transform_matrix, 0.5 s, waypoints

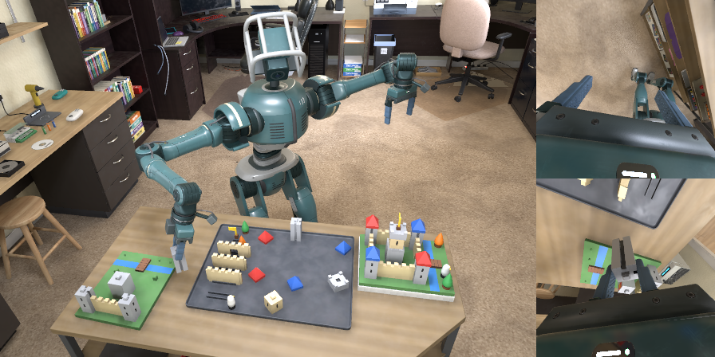R 360 -592 153, -6 -30 -95, 98 -20 0, 35. L 358 342 315, 0 0 -100, 0 -100 0, 110. Base. Camera 1262 -794 1006, -71 42 -57, 54 84 -5
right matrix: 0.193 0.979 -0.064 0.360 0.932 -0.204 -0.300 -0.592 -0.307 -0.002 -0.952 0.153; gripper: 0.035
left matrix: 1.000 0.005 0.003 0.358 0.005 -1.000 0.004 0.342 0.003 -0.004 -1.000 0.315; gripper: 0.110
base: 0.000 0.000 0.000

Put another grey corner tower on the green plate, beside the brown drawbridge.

right matrix: 0.623 0.756 -0.201 0.219 0.720 -0.655 -0.230 -0.736 -0.305 -0.001 -0.952 0.130; gripper: 0.024
left matrix: 1.000 0.005 0.003 0.358 0.005 -1.000 0.005 0.342 0.003 -0.005 -1.000 0.315
